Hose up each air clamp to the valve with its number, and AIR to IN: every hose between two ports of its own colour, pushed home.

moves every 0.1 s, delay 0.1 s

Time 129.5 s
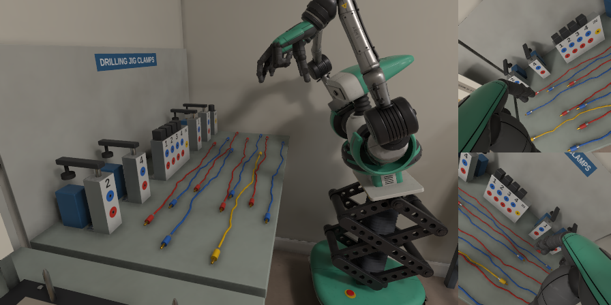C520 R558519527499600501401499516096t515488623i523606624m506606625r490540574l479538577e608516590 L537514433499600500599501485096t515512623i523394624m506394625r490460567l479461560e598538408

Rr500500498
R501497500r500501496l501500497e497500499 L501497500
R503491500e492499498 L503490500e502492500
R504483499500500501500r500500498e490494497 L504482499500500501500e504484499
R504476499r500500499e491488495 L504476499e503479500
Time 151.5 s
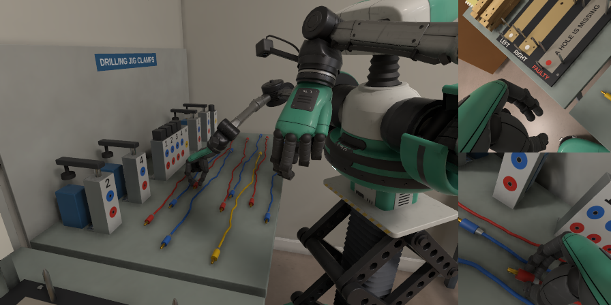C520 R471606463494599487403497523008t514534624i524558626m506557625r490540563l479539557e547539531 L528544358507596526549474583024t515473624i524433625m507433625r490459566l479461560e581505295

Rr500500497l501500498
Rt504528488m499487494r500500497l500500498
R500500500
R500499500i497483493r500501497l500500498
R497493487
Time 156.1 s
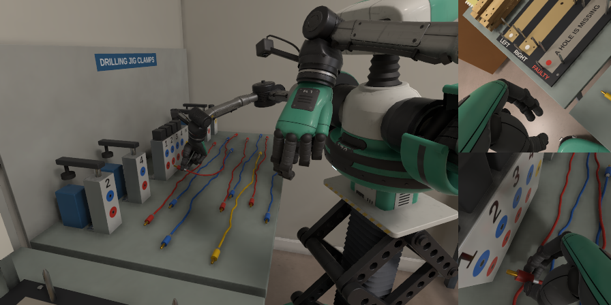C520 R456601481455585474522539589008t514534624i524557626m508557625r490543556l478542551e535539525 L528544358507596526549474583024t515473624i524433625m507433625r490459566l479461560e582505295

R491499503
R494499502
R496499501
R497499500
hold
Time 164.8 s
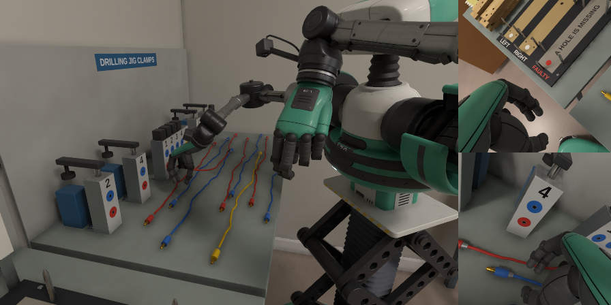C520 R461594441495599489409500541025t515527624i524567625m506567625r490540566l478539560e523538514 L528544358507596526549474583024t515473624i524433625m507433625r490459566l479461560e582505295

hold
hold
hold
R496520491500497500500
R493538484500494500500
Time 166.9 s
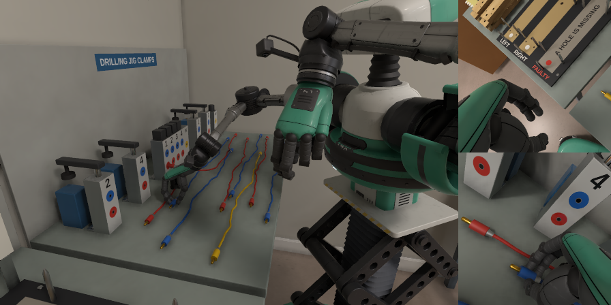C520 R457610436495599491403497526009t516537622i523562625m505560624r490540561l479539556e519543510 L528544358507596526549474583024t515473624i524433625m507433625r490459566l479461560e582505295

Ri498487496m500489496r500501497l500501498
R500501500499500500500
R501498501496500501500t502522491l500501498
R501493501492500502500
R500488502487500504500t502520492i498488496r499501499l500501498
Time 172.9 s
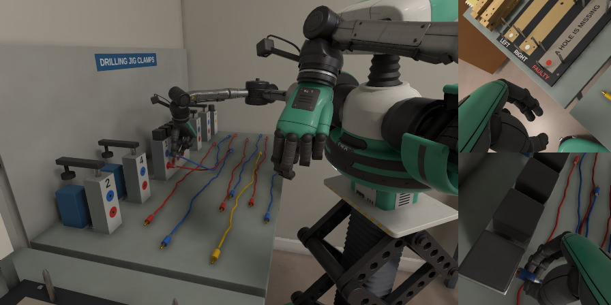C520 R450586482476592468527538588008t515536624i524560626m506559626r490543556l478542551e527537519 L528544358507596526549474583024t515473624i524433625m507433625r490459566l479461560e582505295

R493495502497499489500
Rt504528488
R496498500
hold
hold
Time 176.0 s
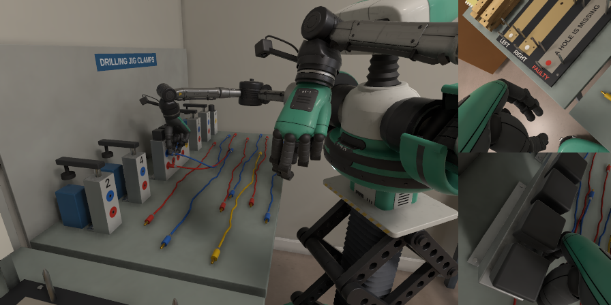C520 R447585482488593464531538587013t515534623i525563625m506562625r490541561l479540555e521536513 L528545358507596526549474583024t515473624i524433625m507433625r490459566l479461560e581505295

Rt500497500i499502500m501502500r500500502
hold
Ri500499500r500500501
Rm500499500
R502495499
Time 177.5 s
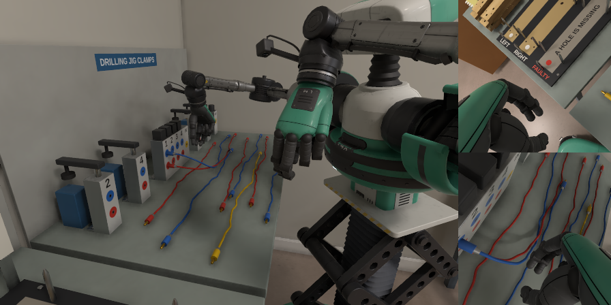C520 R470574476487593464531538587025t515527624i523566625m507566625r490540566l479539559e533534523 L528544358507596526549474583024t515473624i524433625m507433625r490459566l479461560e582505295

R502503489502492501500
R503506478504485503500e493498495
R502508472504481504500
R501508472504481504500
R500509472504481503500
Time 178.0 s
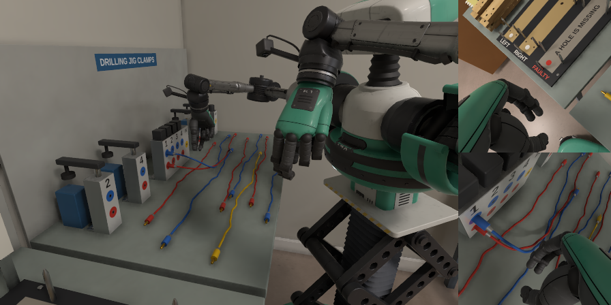C520 R471576467491594466510534593025t515527624i523566625m507566625r490540566l479539559e530534521 L528544358507596526549474583024t515473624i524433625m507433625r490459566l479461560e582505295

R499509472504481503500
R497509473503481504500
R496509473503481504500
R494509473504481504500
R493509473504481504500
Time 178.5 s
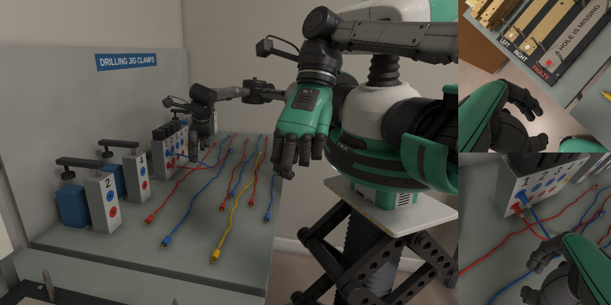C520 R471581453496596471475527593025t515527624i523566625m507566625r490540566l479539559e524535516 L528544358507596526549474583024t515473624i524433625m507433625r490459566l479461560e582505295

R493509474504481504500
R493509474504481504500
R493509474504481504500
R492509473503481504500e489499486
R492509473503481504500
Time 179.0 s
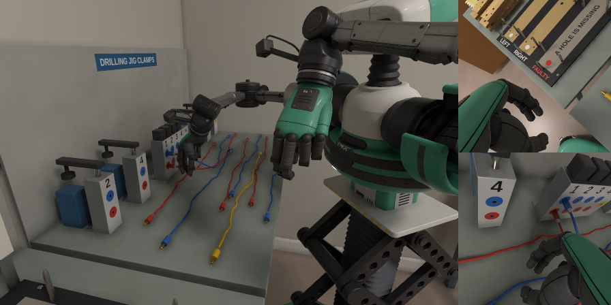C520 R467586439498597477443518580025t515527624i523566625m507566625r490540566l479539559e518537509 L528544358507596526549474583024t515473624i524433625m507433625r490459566l479461560e582505295

R491508474504482504500
R489509476504482504500
R487509477503481504500
R483508480503481504500
R479507484504481504500
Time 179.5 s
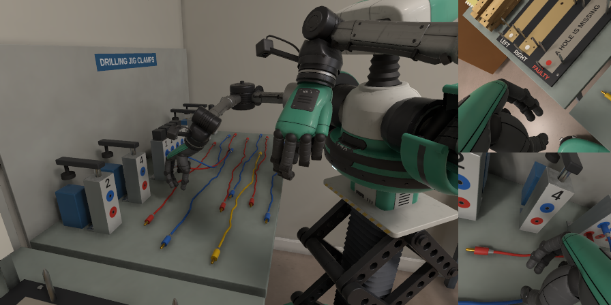C520 R462591426498599483418508557025t515527624i523566625m507566625r490540566l479539559e513537501 L528544358507596526549474583024t515473624i524433625m507433625r490459566l479461560e582505295

R475506489504481504500
R473504493503481504500
R472503495503481504500
R474503497503483504500
R483502498502489503500
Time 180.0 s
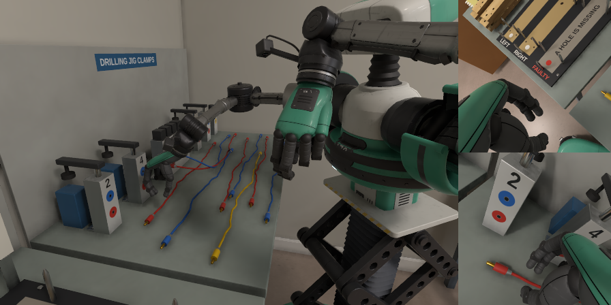C520 R449594421497599490403499526025t515527624i523566625m507566625r490540566l479539559e511538497 L528544358507596526549474583024t515473624i524433625m507433625r490459566l479461560e582505295

hold
hold
hold
hold
R498514491498501500500
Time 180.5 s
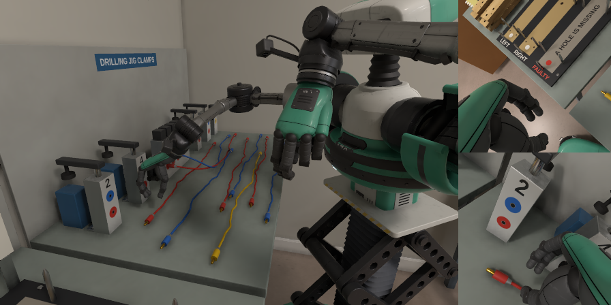C520 R446594420495599491402497520025t515527624i523566625m507566625r490540566l479539559e510538497 L528544358507596526549474583024t515473624i524433625m507433625r490459566l479461560e582505295

R496528483496501501500
R496532484497501501500
R497525491
R499517496499500500500
R501512499
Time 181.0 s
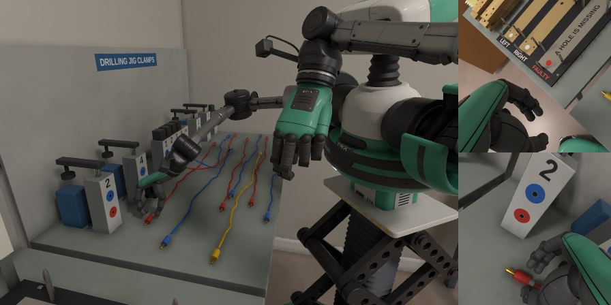C520 R444607414495599487402498521025t515527624i523566625m507566625r490540566l479539559e508543492 L528545358507596526549474583024t515473624i524433625m507433625r490459566l479461560e582505295

R501509500
R500507500
R500504500
Rt500504499i500499500m500499500
Rt501509498i500497499m499497499r500501498l500501498
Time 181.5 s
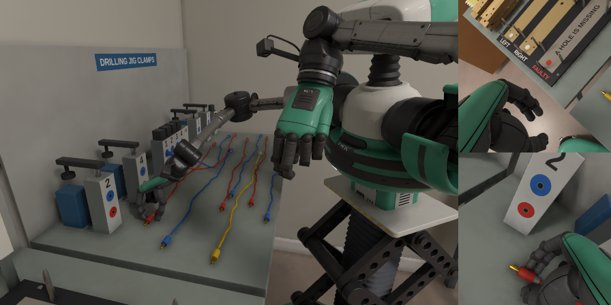C520 R444609414494599486402497521025t515527624i523566625m507566625r490540566l479539559e508545491 L528544358507596526549474583024t515473624i524433625m507433625r490459566l479461560e582505295

Rt501514497i499494499m499494499r500500497l501500497
Rt501515496i499493498m499493498l501501497
Rt502519493i499490497m500491497r500500497l501501498
R502502500t502518492i499489496m500492497r500500497l500500498
Rt502519492i499487496m500491497l500500498
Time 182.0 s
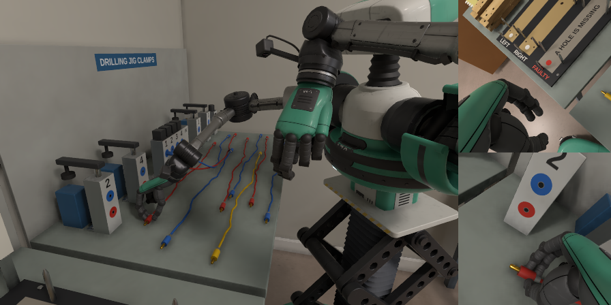C520 R444610414494599486402497521009t516537622i523563624m506561623r490540562l479540556e508545491 L528544358507596526549474583024t515473624i524433625m507433625r490459566l479461560e582505295

Rt502518493i498487496r500500497l500500498
Rt502519492i498488496m499490497l500501498
Rt502520492i498487496m499490497r500501497l500501498
Rm499489496l500501498
R501501500499500500500
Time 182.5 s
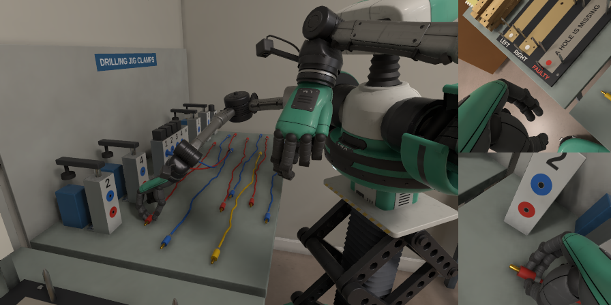C520 R444610414494599486402497521009t516537622i524562625m506560623r490541558l479541553e508545491 L528544358507596526549474583024t515473624i524433625m507433625r490459566l479461560e582505295

R501498501496500501500t502521491i498487496m500489496r500501499l500501499
R501494502492500502500
R501488502486500503500t502519493i498488497m500491497r499501499l500501499
R501484503482500504500t501515495i498490497m500493497r499501499
R503483504481501504500m500492497
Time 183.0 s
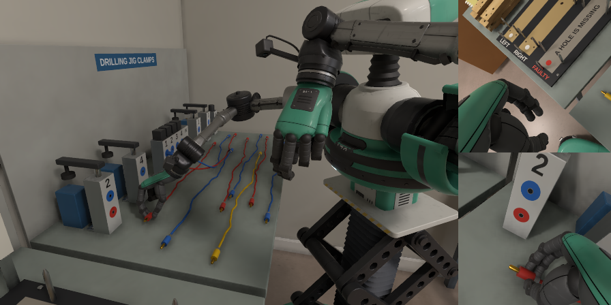C520 R444606414491595472402498521009t516537623i524562625m506560624r490542557l478542551e511546496 L528544358507596526549474583024t515473624i524433625m507433625r490459566l479461560e582505295

R505483503481501504500t501516495i499489497r500501499
R509485501485505503500
R512488500489510501500
R514490499492514498500t502518494m499491497
R515492499495517496500e497498496
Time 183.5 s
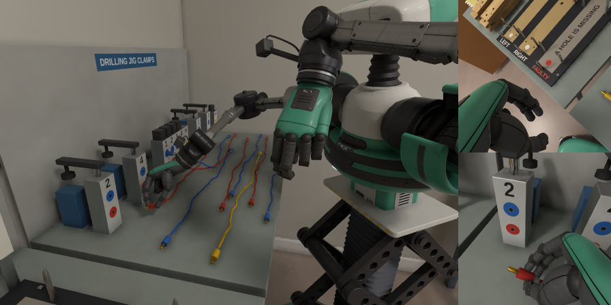C520 R448598414483584448405501531009t515536624i524561626m506559624r490543556l478542551e517546507 L528544358507596526549474583024t515473624i524433625m507433625r490459566l479461560e582505295

R516493498497519495500t502520493i498489496m499490496
R516494498497519495500t502523491i497487495m500488495
R516495499496519494500t503525489i497485494m500487494
R516495500496519494500t503527488
R517495502497519495500
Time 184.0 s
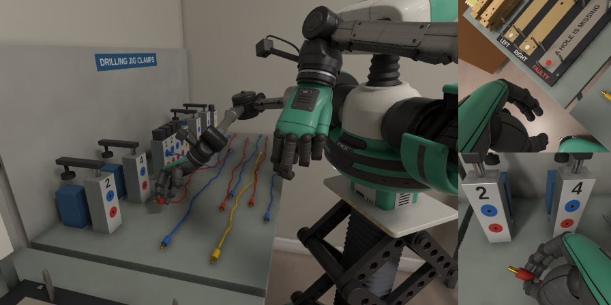C520 R456595414474582449422512561008t515536624i524560626m507559625r490543556l478542551e516546504 L528544358507596526549474583024t515473624i524433625m507433625r490459566l479461560e582505295

R516495505497519495500
R513497508497518494500
R509498511497518494500
R507499514497519495500t502524490i497486495
R506500515497519495500t502519493i498489496m498490496
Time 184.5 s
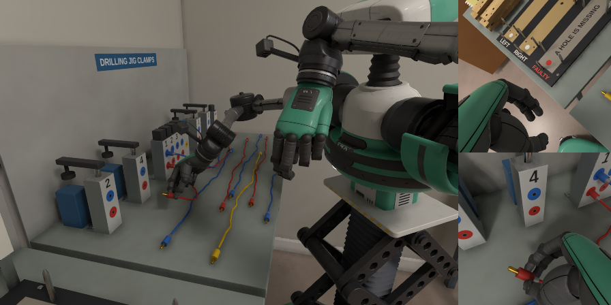C520 R462593418465582455448523582008t515536624i524560626m507559625r490543556l478542551e514547501 L528544358507596526549474583024t515473624i524433625m507433625r490459566l479461560e582505295

R505500515496519495500
R505499515496519495500
R504500515497519495500
R502501515497518495500
R499503515496518495500
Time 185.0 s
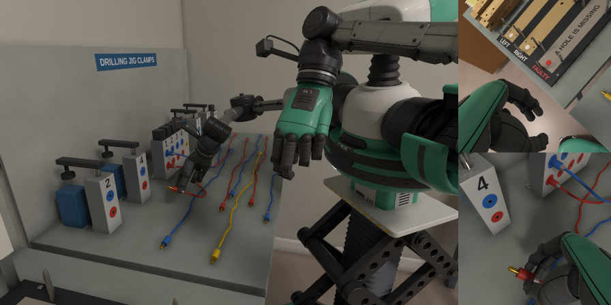C520 R464593427458583463481532593009t515536624i524560626m506559625r490543556l478542551e514548501 L528544358507596526549474583024t515473624i524433625m507433625r490459566l479461560e582505295

R496503515496519495500
R494504513497519494500
R490505512497518495500
R481508513497514496500
R472511514498509497500
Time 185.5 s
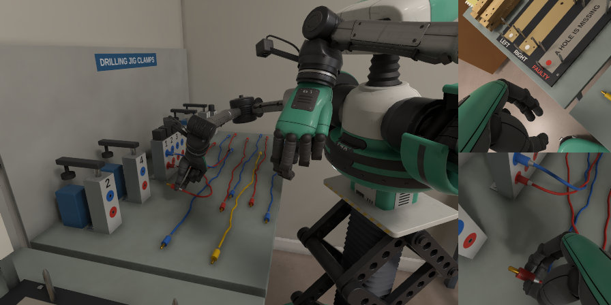C520 R460596434455585472515538591009t515536624i524560626m506559625r490543556l478542551e513550499 L528544358507596526549474583024t515473624i524433625m507433625r490459566l479461560e582505295

R470511512499504499500
R473509509t502522491i498487496m500489495
R484505505t503525490i497486495m500487494
Rt503527488i497485494m500486493
R500500500t503524490i497486495m499488494
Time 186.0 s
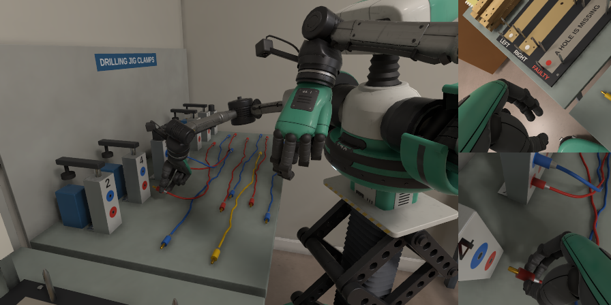C520 R448600439456585473521539590008t515536624i524560626m506559625r490543556l478542551e512551497 L528544358507596526549474583024t515473624i524433625m507433625r490459566l479461560e582505295

Rt502520493i498489496m499490496
hold
R499499501
R493499502i498488496
R487499504500501500500
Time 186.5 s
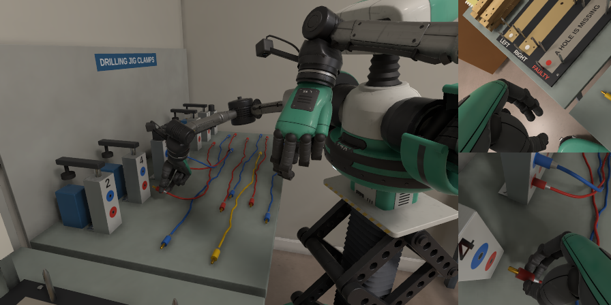C520 R447600439455585473521539590009t515536624i524560626m507559625r490543556l478542551e512551497 L528544358507596526549474583024t515473624i524433625m507433625r490459566l479461560e582505295

R486499504
R488499504
R492499503
R494499502
R496499501
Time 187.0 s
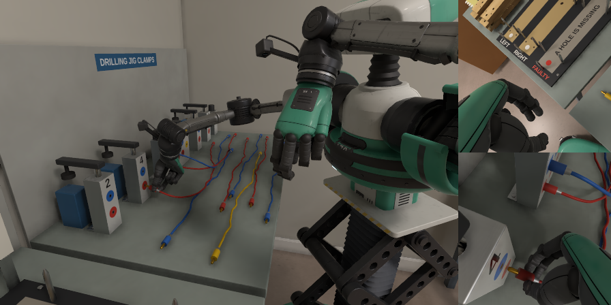C520 R441600441455585474522539589009t515535624i524560626m507559625r490543556l478542551e511550494 L528544358507596526549474583024t515473624i524433625m507433625r490459566l479461560e582505295

R497500500
R498500500
hold
hold
Rt503522492i498488496m499489495
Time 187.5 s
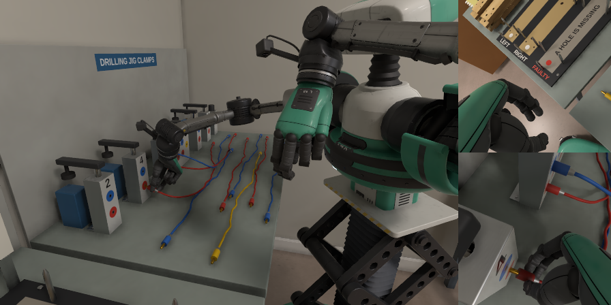C520 R440600441455585474522539590009t515535624i524560626m507559626r490543556l478542551e510550494 L528544358507596526549474583024t515473624i524433625m507433625r490459566l479461560e582505295

R499499501500500499500t503521492
R497496501498499493500t503524490i498487495m499488494
R495493502496499486500t503526489i497486495m499487494
R492492503495499482500t504529487i497484494m499485493
R491493503495499483500
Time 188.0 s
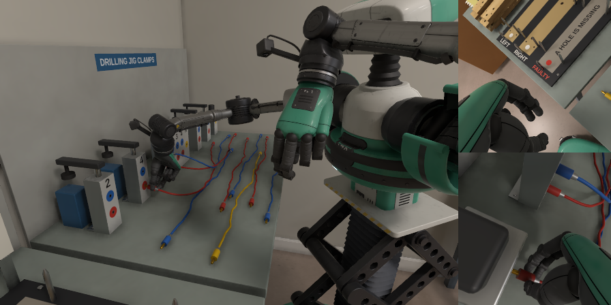C520 R440599441467590471526538589008t514536624i524559626m506559625r490543556l478542551e509549492 L528544358507596526549474583024t515473624i524433625m507433625r490459566l479461560e582505295

R492495502497500490500
R495497501499500496500
hold
R496499500
hold
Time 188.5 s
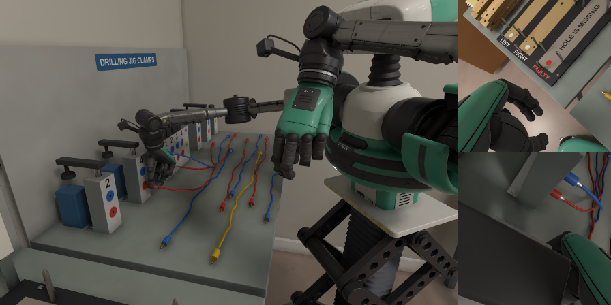C520 R439598441481593468531537588008t513536624i525559626m506559626r490543556l478542551e507548486 L528544358507596526549474583024t515473624i524433625m507433625r490459566l479461560e582505295

R496499500500501501500t506533484i496482492m499483491
R492499500499504501500t507537481i495480491m499480490
R489498499499507499500t507537480i495479491m500480489
R487498497498509498500
R485497497498510499500t508537480
R484498498499507501500
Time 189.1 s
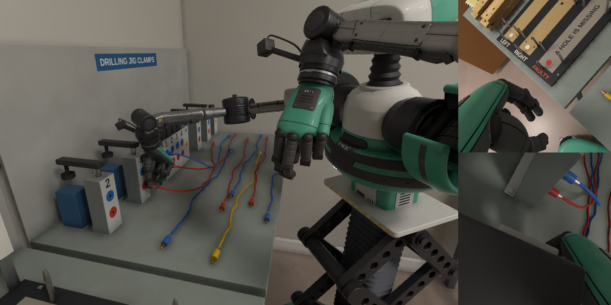C520 R437597441480593468539537584007t512538623i528559626m505560626r490543556l478542551e506547482 L529544358507596526549474583024t515473624i524433625m507433625r490459566l479461560e582505295

R483499500500501503500
R484500502500493506500
R488501502501487507500
R488501504501485508500
R488501505501487507500
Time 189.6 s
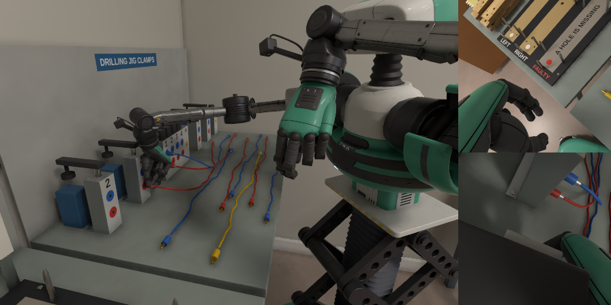C520 R436597441478592468536538585005t511540623i529560626m504562627r490543556l478542551e506547481 L529544358507596526550474583024t515473624i524433625m507433625r490459566l479461560e582505295

R487500504500494505500
R487499503500500502500
R492500502500502500500
R498501501500501500500
R501502500500500499500
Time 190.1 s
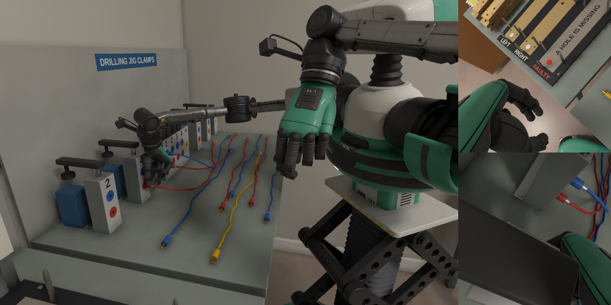C520 R436597441478592467529538588006t513539623i529560626m504560626r490543556l478542551e506547484 L529544358507596526549474583024t515473624i524433625m507433625r490459566l479461560e582505295

R503502500500500499500
hold
hold
hold
R502502500500500499500t506532484i491481492m500480490r500500501l500499501
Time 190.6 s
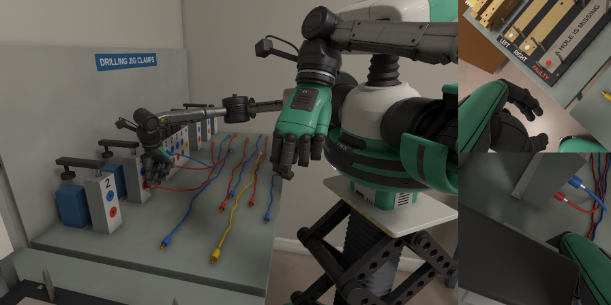C520 R437597442479592468530538587006t514539623i530559626m505560626r490543556l478542551e506547485 L528544358507596526549474583024t515473624i524433625m507433625r490459566l479461560e581505295

Rt503516493i492490495m500491494r500499504l500500503
Rt501496500i494502499m501503498r500498508l501498506
Rt502489501i496507500m501507499r500499505
R502501499t501489501i499508500m501508500l500499503
Rt501490501i499507500m501506501r500500502l500500502
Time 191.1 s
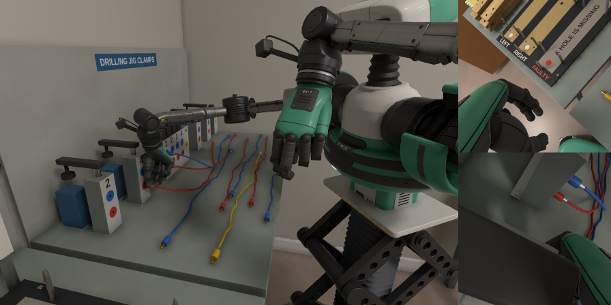C520 R437597442479592468531538587010t514535624i525560625m505561625r490541561l478541555e507547485 L528545358507596526549474583024t515473624i524433625m507433625r490459566l479461560e581505295

Rt500497500i499502500m501501500
Rr500500502l500500502
Ri500499500r500500502
Rt500501500
R501496500r500499501l501499501
R503489499r500499501
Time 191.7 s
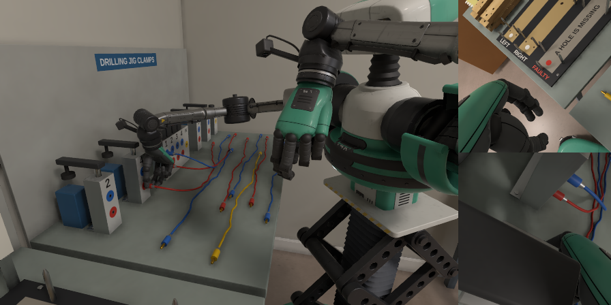C520 R437597441479592468531537587025t515526624i523567625m506567625r490541565l478540559e507547485 L528544358507596526549474583024t515473624i524433625m507433625r490459566l479461560e582505295

R509482498
R517479495e503488512
R526480492e505483517
R535486490e507482520
R540491489e508483520
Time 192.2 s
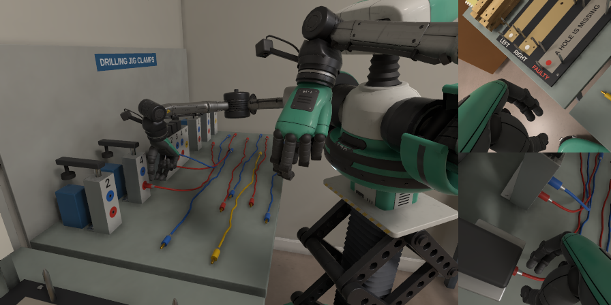C520 R444589440479592468531538587025t515527624i523567625m506567625r490540566l479539559e507542490 L528544358507596526549474583024t515473624i524433625m507433625r490459566l479461560e582505295

R542493489e508483518
R533495491e506486512
R517497495
hold
hold
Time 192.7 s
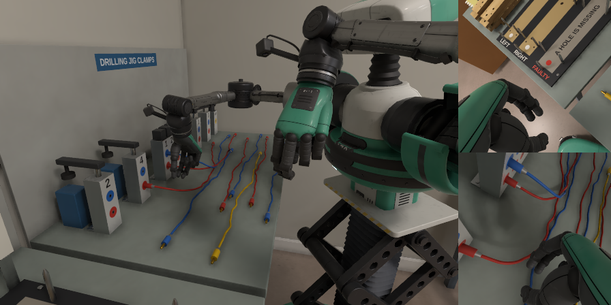C520 R461586436479592468531538588025t515527624i523567625m506567625r490540566l479539559e510535497 L528544358507596526549474583024t515473624i524433625m507433625r490459566l479461560e582505295

hold
R500500500
R502499499500499500500 L499498501
R511495494501493500500e501491502 L489493503
R522491489502487500500e502484503 L477487506
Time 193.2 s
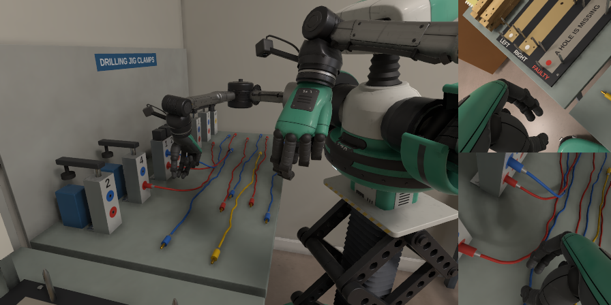C520 R461586435480592468530537588025t515527624i523567625m506567625r490540566l479539559e510535497 L528544358507596526549474583024t515473624i524433625m507433625r490459566l479461560e581505295

R529489486503484499500e502481501 L467481510e483480520
R531487484504483499500e501479498 L461477512e481476525
R532487484504482499500e501476496 L458474512
R532487484504481499500e502475495 L456474512e478482530
R532487483503482499500e501477494 L455474512e480480533
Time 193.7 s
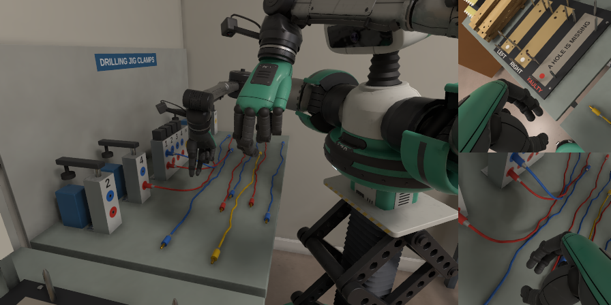C520 R476581429489594469505532595025t515527624i523567625m506567625r490540566l479539559e511525497 L511534363508596526549474583024t515473624i524433625m507433625r490459566l479461560e572497305

R531488483503483499500e501477492 L457474512e480483534
R528489486503484499500e501481491 L464478511
R524491489503486498500e501485493 L474485508
R514494493502492499500e501490496 L486492504
hold
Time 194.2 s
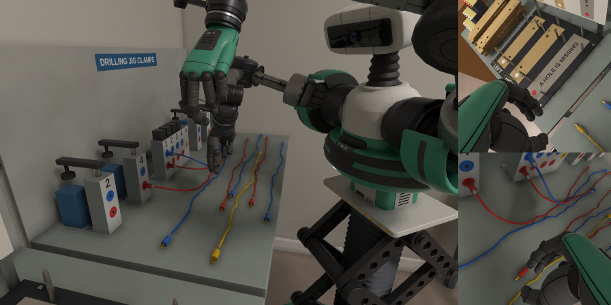C520 R492575422499596473477526594025t515527624i523567625m506567625r490540566l479539559e512514493 L491523368508596526549474583024t515473624i524433625m507433625r490459566l479461560e561490320

hold
L500499500
hold
B500500499
B502498492
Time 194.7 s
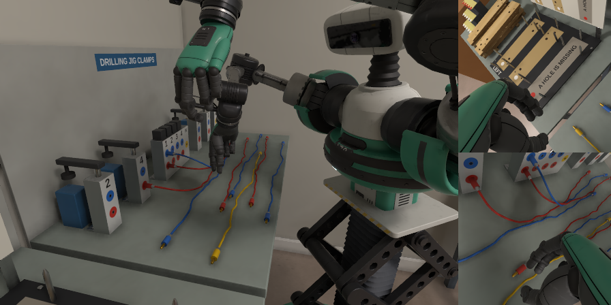C520 R493575421500596474475526593025t515527624i523567625m506567625r490540566l479539559e512513492 L489522368507596526549474583024t515473624i524433625m507433625r490459566l479461560e561490321

B505493479
B508488464
B510484451
B513480440
B515477431
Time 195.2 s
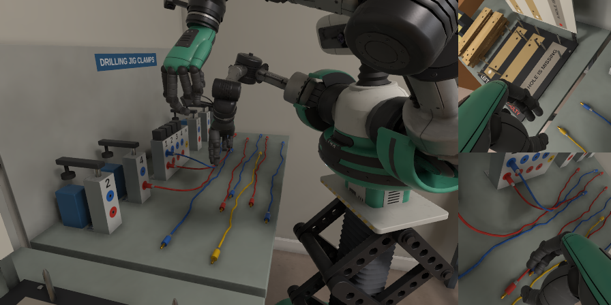C520 R490575438496596474486525596025t515527624i523567625m506567625r490540566l479539559e516513504 L480522385510596525559474577024t515473624i524433625m507433625r490459566l479461560e548490329

B515476426
B515476425
B515476428
B514478433
B512481441
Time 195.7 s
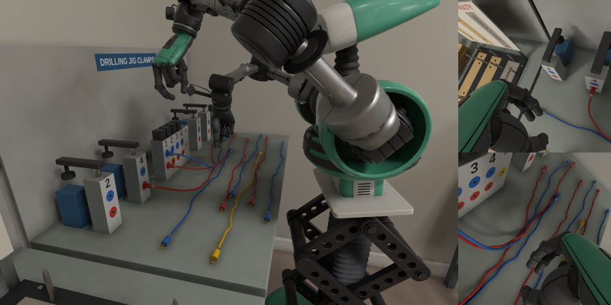C520 R490575477490596475511526596025t515527624i523567625m506567625r490540566l479539559e532513534 L467522429517596521577474559024t515473624i524433625m507433625r490459566l479461560e518490356

B510485452
R501499497500500500500 B507489466
R501499497 B504494482
hold
hold
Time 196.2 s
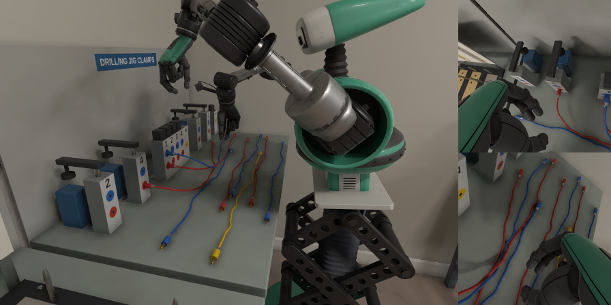C520 R494575497487596476524526594024t515527624i523567625m506567625r490540566l479539559e545513549 L465522452519596519584474548024t515473624i524433625m507433625r490459566l479461560e504490376

hold
hold
hold
R500502492501492501500
R500505481502485502500
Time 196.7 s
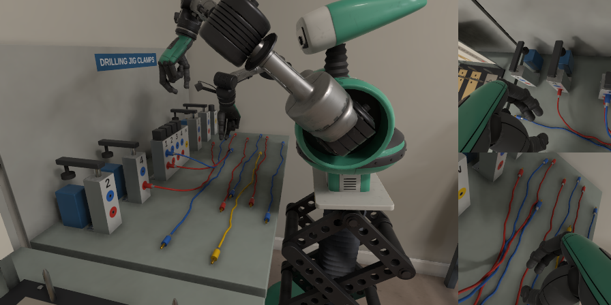C520 R494575496487596477523526594024t515527624i523567625m506567625r490540566l479539559e545513549 L465522451519596519584474548024t515473624i524433625m507433625r490459566l479461560e504490375

R500506475503481502500
R500506475503481502500
R500506477503481503500
R501506478503481503500
R501506477502481503500
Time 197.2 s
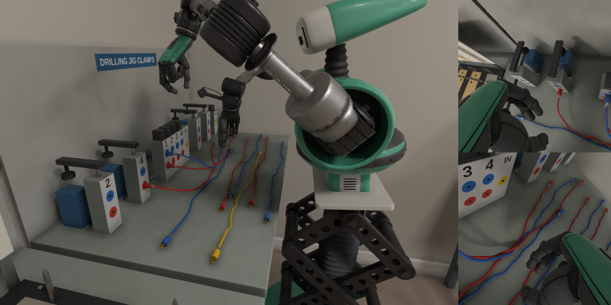C520 R494578484490597478489521597024t515527624i523567625m506567625r490540566l479539559e540513544 L465522451519596519584474548024t515473624i524433625m507433625r490459566l479461560e504490375

R500506476502481502500
R500505477503481502500
R500505477503481503500e491495488
R500506477503481503500
R500506477502481502500
